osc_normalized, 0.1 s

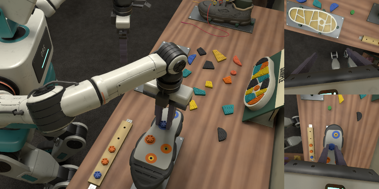R 551 -237 194, 0 0 -100, 88 -48 0, 24. L 418 137 185, 0 0 -100, 0 -100 0, 128. Base. Camera 463 -767 897, 2 68 -74, 100 -1 2

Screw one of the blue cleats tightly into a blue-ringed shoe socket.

[0.000, 0.000, 0.000, 0.001, -0.003, -0.051, 0.45, 0.000, 0.000, 0.000, 0.000, 0.000, 0.000, -1.00, 0.000, 0.000, 0.000]
